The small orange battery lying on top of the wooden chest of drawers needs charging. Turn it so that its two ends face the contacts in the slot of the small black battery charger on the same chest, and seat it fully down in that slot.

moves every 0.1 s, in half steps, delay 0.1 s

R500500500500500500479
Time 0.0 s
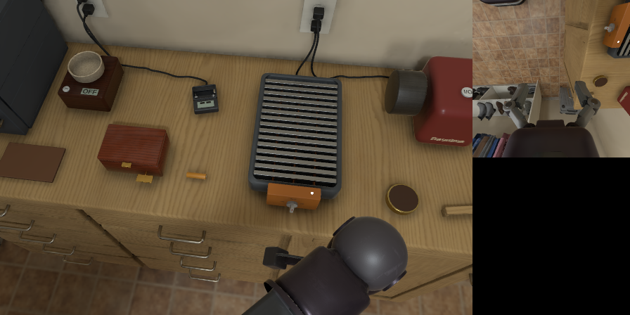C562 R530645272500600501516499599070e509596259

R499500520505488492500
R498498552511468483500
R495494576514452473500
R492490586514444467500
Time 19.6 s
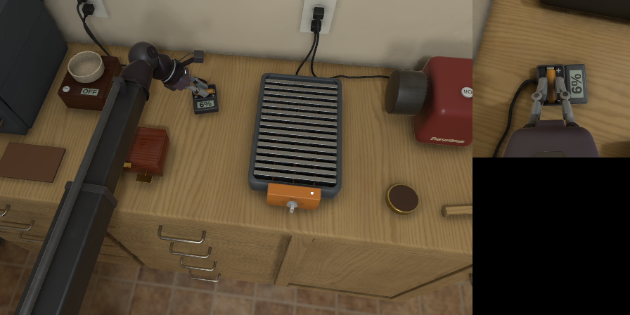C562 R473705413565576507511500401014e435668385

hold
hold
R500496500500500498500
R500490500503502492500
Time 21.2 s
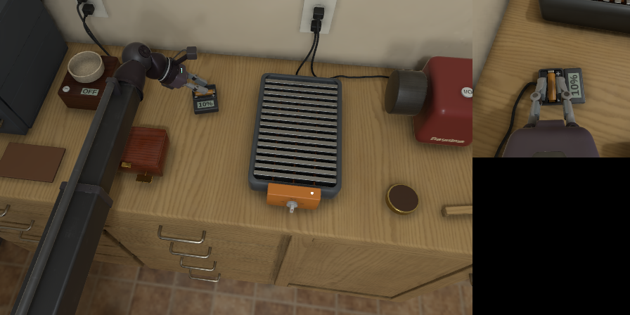C562 R473701413573568507510500401012e432668385

hold
hold
hold
R502502500500500502500
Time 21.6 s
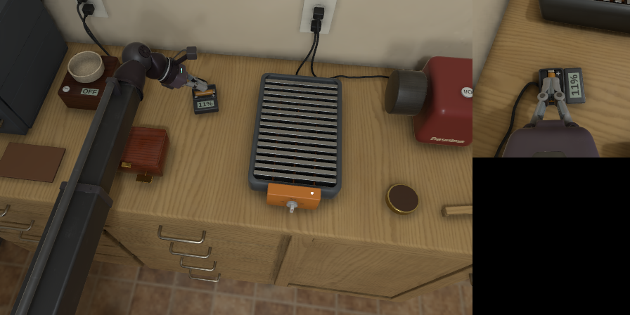C562 R473701413573568507510500401000e432668385

R502506500500500506500
R502510500499500508500
R500508500499500508500
R500506500500500506500
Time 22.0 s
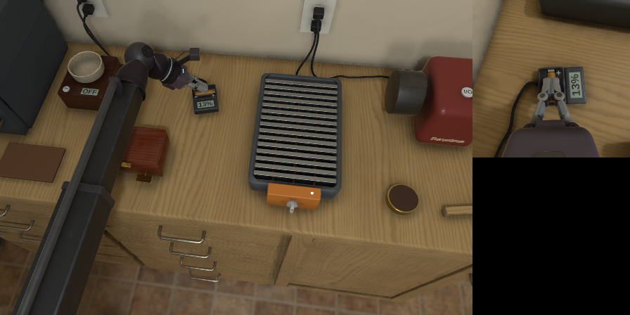C562 R474702413570571507510500401000e433668385

R500506500500500506500
R502504500500500506500
R502504500
R500502500
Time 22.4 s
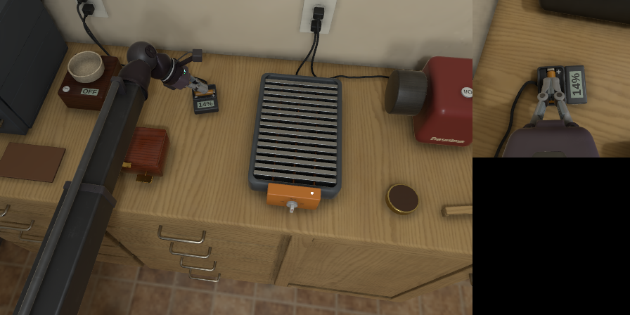C562 R474703413567574507510500401000e435667386

R500500500
hold
hold
hold
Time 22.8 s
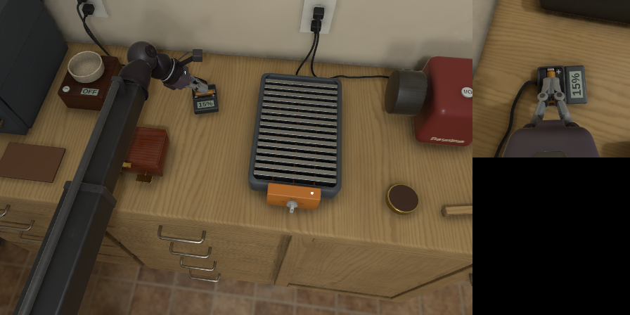C562 R474703413567574507510500401000e435667385

hold
hold
R500490500501500492500
R498482500501500484500
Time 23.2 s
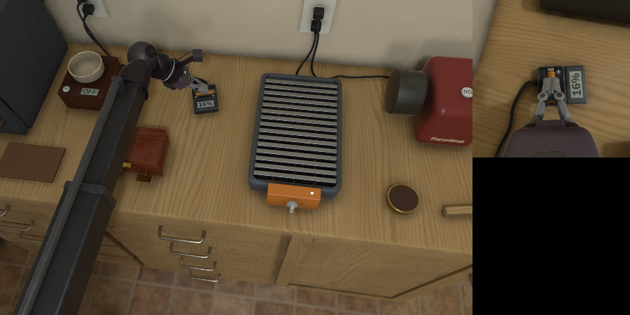C562 R474703413567574507510500401000e435667385

R498486500
hold
hold
hold
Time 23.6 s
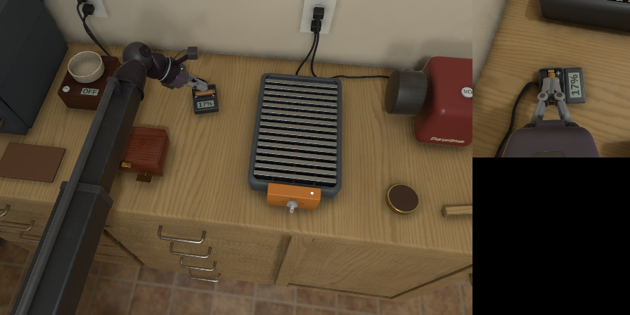C562 R473701413572569507510500401000e432667385

R500492500500500494540
R502484500501500488540
R502480500503500486540
R500482500503500486540
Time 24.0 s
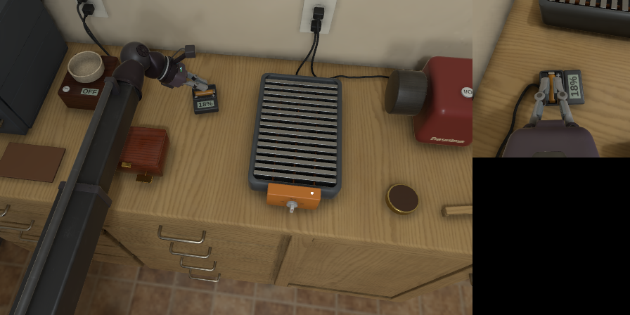C562 R474699413576565508510500401011e431667385

R500490500501500492540
R500496500500500498540
hold
hold
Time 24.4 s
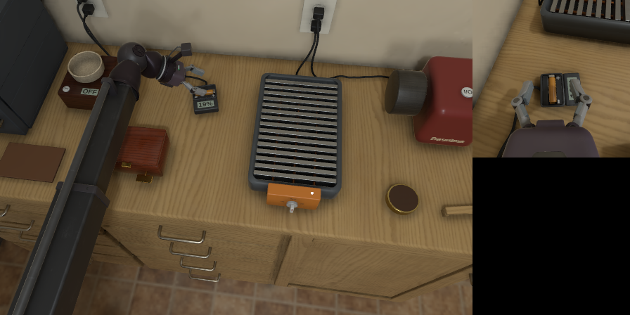C562 R474697413579561508510500400063e430667385

hold
R500490500e500490500
R500474500e500474500
R500456498e498462500
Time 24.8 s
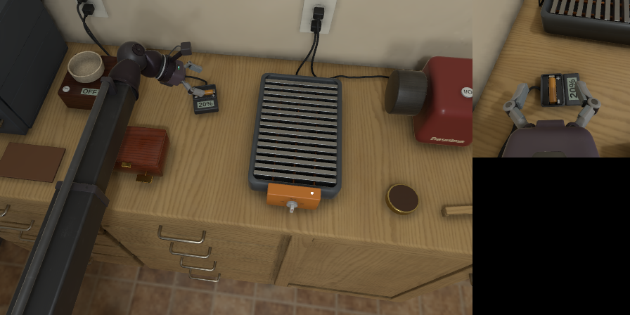C562 R474695413579561508510500401070e429665385

R500446498e496456500
R500444500e496456500
R500446500e498458500
R500454500e500458500
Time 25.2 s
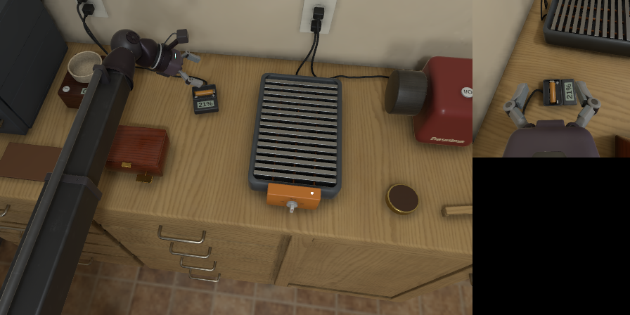C562 R474684413580560508510500400070e429654385

R500468500e504462500
hold
hold
hold
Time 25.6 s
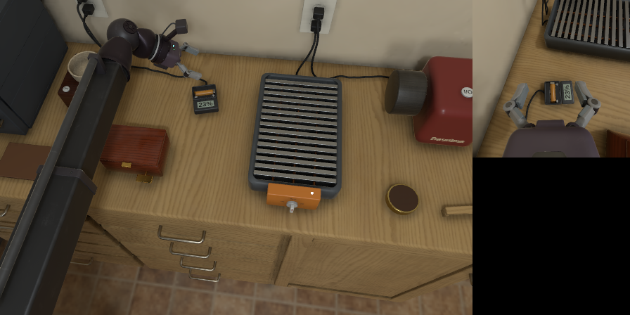C562 R473680413579561508510500401070e429650385

hold
hold
hold
hold
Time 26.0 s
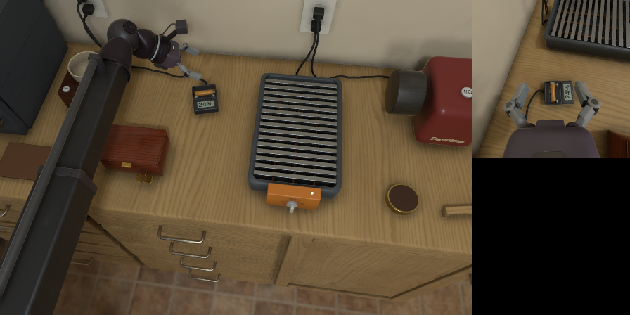C562 R473680413579561508510500401070e429650385

hold
hold
hold
hold
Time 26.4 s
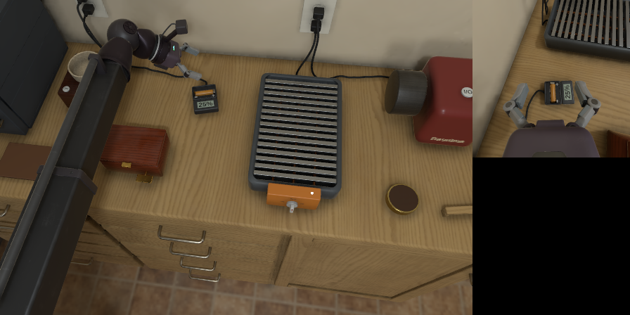C562 R473680413579561508510500401070e429650385

hold
hold
hold
hold
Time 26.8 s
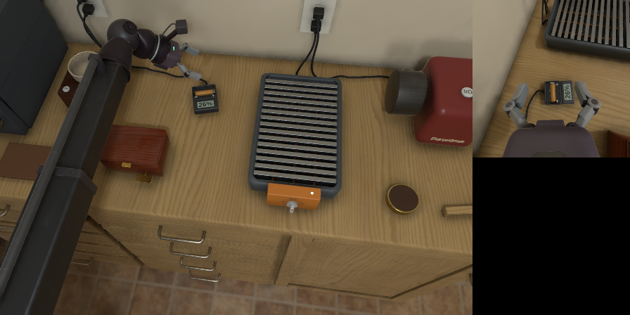C562 R473680413579561508510500401070e429650385

hold
hold
hold
hold
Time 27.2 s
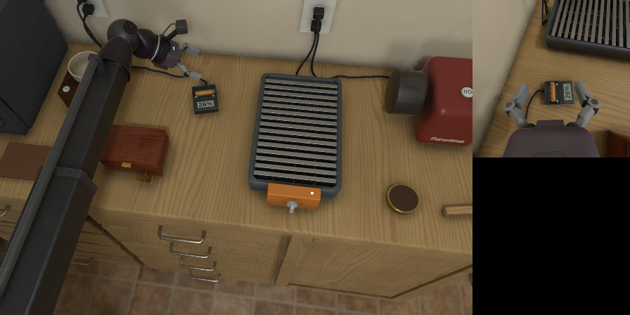C562 R473680413579561508510500401070e429650385

done
